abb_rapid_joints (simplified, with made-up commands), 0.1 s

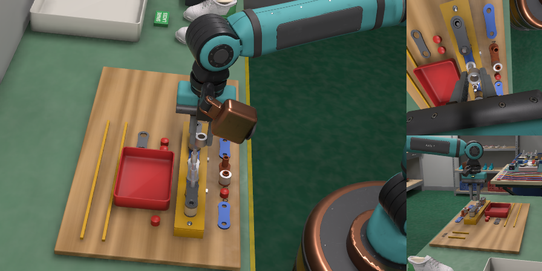R joints 2 2 97 0 81 -69, 681 -22 106, 0 0 -100, -92 39 1, 23. Camera 1132 929 972, -33 -70 -63, -93 35 10
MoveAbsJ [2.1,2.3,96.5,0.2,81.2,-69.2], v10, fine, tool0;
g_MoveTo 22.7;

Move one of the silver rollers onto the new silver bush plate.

MoveAbsJ [2.1,3.2,96.1,0.2,80.5,-69.3], v100, fine, tool0;
g_MoveTo 0.1;
